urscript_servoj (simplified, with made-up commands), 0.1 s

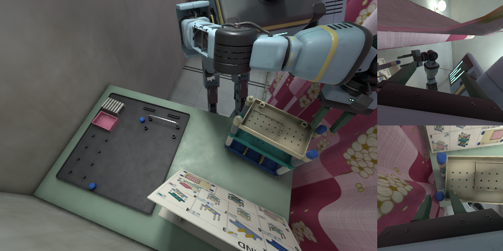R joints 140 -1 -96 74 -83 96 -77, 530 37 268, 31 -17 -94, -50 -87 0, 43. L joints -24 4 3 143 -12 51 104, 252 223 224, 55 -24 80, -81 9 58, 110. Torso joints 428. Base. Camera 682 -383 741, -45 6 -89, 20 98 -3
right: servoj([2.4475, -0.0212, -1.6791, 1.2955, -1.4545, 1.6709, -1.3407])
right: rq_move(156)
left: servoj([-0.4177, 0.0710, 0.0545, 2.5027, -0.2019, 0.8964, 1.8236])
left: rq_move(0)
set_torso([0.428])
set_base([0.000, 0.000, 0.0000])

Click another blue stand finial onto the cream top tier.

right: servoj([2.4784, 0.0085, -1.6589, 1.3140, -1.4280, 1.7060, -1.3152])
right: rq_move(155)
left: servoj([-0.4182, 0.0707, 0.0532, 2.5028, -0.2031, 0.8964, 1.8229])
set_base([0.000, 0.000, -0.0002])
